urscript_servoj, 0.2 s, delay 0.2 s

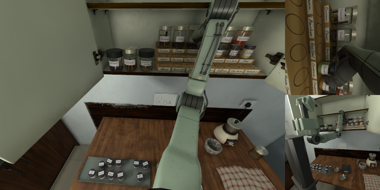R joints 2 80 84 5 -103 -60, 826 -36 853, 57 -49 -66, 69 72 7, 40, tips 20 15 149, 20 97 150, 8 53 87, -13 49 78. Torso joints 771. Base. Head 24 38. Camera 109 35 1004, 72 32 -62, 40 -92 0
servoj([0.0416, 1.3990, 1.4619, 0.0844, -1.8021, -1.0521])
rq_move(166)
set_thumb([0.020, 0.015, 0.149])
set_index([0.020, 0.097, 0.150])
set_middle([0.008, 0.053, 0.087])
set_ring([-0.013, 0.049, 0.078])
set_torso([0.771])
set_base([0.000, 0.000, 0.0000])
set_head([0.4150, 0.6640])

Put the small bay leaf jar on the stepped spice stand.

servoj([0.0255, 1.3910, 1.4958, 0.0701, -1.8271, -1.0462])
rq_move(167)
set_thumb([0.020, 0.016, 0.149])
set_middle([0.008, 0.052, 0.090])
set_ring([-0.013, 0.049, 0.079])
